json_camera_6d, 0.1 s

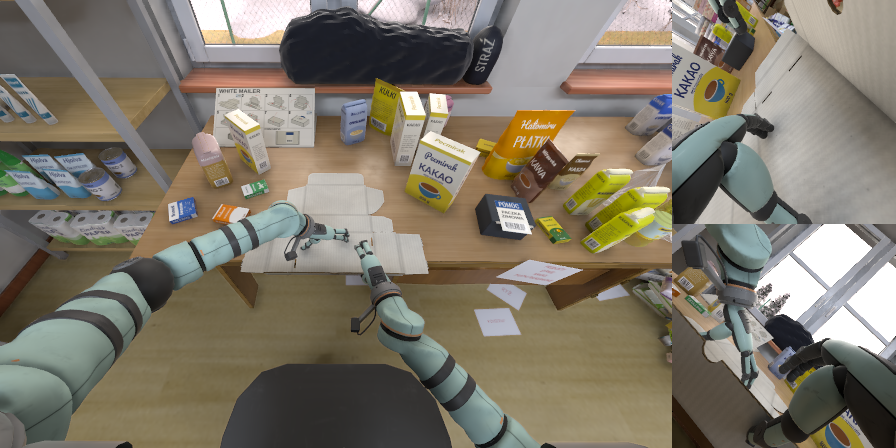R 64 94 631, -15 -5 99, -18 -98 -8, 62, tips 13 0 104, 18 74 105, 4 74 105. L -32 64 749, -2 48 88, -97 20 -13, 81, tips 11 26 93, 16 -105 94, 2 -106 93. Base. Head 0 48. Camera 1397, 0 -60 -80
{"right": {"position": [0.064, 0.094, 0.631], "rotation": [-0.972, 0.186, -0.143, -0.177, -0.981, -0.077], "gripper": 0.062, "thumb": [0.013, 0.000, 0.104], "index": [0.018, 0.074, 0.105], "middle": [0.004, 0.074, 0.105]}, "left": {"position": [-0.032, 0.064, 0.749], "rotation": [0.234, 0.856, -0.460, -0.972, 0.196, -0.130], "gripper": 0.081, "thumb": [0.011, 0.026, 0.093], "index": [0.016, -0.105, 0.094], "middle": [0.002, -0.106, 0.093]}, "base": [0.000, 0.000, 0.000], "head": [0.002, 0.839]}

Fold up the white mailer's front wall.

{"right": {"position": [0.065, 0.069, 0.642], "rotation": [-0.972, 0.188, -0.141, -0.171, -0.978, -0.122], "gripper": 0.046, "thumb": [0.012, 0.011, 0.104], "index": [0.018, 0.074, 0.105], "middle": [0.004, 0.073, 0.105]}, "left": {"position": [-0.035, 0.072, 0.759], "rotation": [0.231, 0.855, -0.465, -0.972, 0.181, -0.150], "gripper": 0.081, "thumb": [0.014, 0.003, 0.104], "index": [0.017, -0.087, 0.101], "middle": [0.004, -0.098, 0.097]}, "base": [0.000, 0.000, 0.000], "head": [0.003, 0.839]}
